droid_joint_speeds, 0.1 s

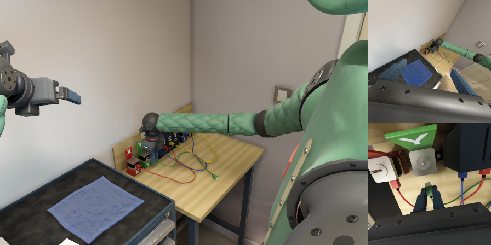R joints 24 52 -28 82 54 -85 22, 752 -601 62, 2 -2 -100, -20 -98 2, 15. L joints 58 29 -38 120 -101 76 7, 698 -34 609, 23 -79 -57, -93 -35 11, 110. Torso joints 901. Base. Camera 174 443 887, 33 -82 -47, -93 -37 -1

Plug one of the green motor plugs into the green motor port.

[0.07, -0.06, 0.01, -0.13, 0.00, -0.04, 0.08, 1.00, 0.00, 0.00, 0.00, 0.00, 0.00, 0.00, 0.00, 0.00, 0.000, 0.000, 0.000, 0.00]
